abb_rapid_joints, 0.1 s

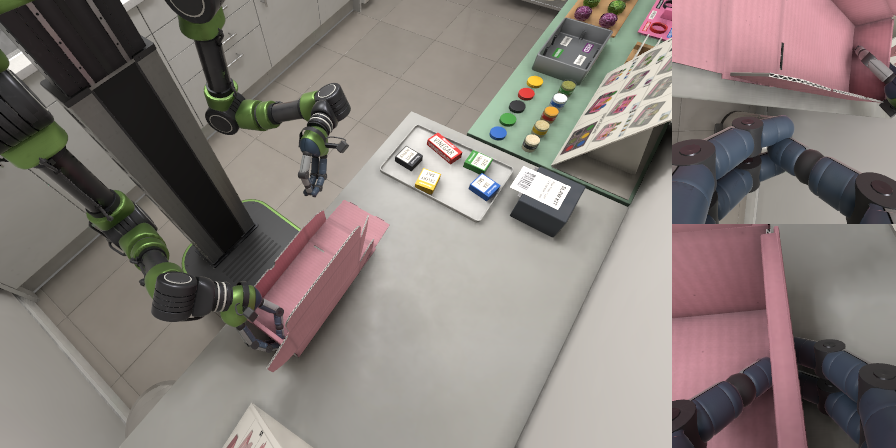R joints 5 -3 120 43 -83 73, 572 -183 25, 69 -1 -73, 5 -100 6, 3, tips 0 -11 144, 12 9 147, -12 9 146. L joints 25 -17 128 94 -95 100, 405 127 86, 37 -70 -60, 5 -64 77, 0, tips 0 -1 140, 12 -3 145, -12 -3 145. Torso joints 556. Base. Camera 850 -193 844, -38 33 -87, 76 64 -9
T_ROB_R: MoveAbsJ [5.0,-2.8,119.6,42.8,-82.8,72.8], vmax, fine, tool0;
T_ROB_R: g_MoveTo 2.9;
T_ROB_R: Set_thumb [0.0,-11.2,143.6];
T_ROB_R: Set_index [11.5,8.9,147.1];
T_ROB_R: Set_middle [-11.5,8.8,145.5];
T_ROB_L: MoveAbsJ [24.5,-16.8,128.1,93.9,-94.8,99.9], vmax, fine, tool0;
T_ROB_L: g_MoveTo 0.0;
T_ROB_L: Set_thumb [0.0,-0.9,139.9];
T_ROB_L: Set_index [11.5,-2.8,144.6];
T_ROB_L: Set_middle [-11.5,-2.5,144.7];
Set_torso [555.7];
Set_base [0.0,0.0,0.0];

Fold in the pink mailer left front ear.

T_ROB_R: MoveAbsJ [5.6,-4.1,119.3,44.4,-80.8,69.1], vmax, fine, tool0;
T_ROB_R: g_MoveTo 0.0;
T_ROB_R: Set_thumb [0.0,6.8,134.6];
T_ROB_R: Set_index [11.5,-10.1,138.1];
T_ROB_R: Set_middle [-11.5,-7.3,137.5];
T_ROB_L: MoveAbsJ [20.1,-18.2,124.8,92.1,-90.4,95.0], vmax, fine, tool0;
T_ROB_L: Set_thumb [0.0,5.1,142.9];
T_ROB_L: Set_index [11.5,-6.8,146.6];
T_ROB_L: Set_middle [-11.5,-6.5,146.7];
Set_base [0.0,0.1,0.0];
